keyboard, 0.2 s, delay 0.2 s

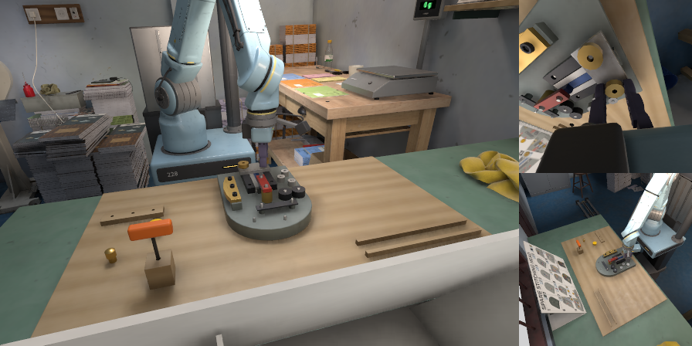R -2 272 615, 0 100 0, 11 0 99, 24. Camera 349, -2 44 90, 100 4 0

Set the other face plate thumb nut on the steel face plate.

> x23
